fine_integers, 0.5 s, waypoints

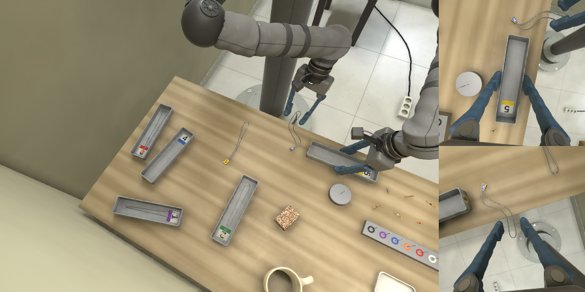R 450 -95 14, 24 -25 -94, -72 -70 0, 40. L 632 -3 24, -20 -29 -93, -82 57 0, 49. Camera 874 -354 772, -43 0 -90, 14 99 -7
45041,-9484,1442,27327,-11539,4784,4000,63242,-326,2442,12977,-24893,2398,4863

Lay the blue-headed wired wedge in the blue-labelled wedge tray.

45079,-9481,752,27300,-11554,4782,0,63253,-316,2456,12980,-24891,2405,3943
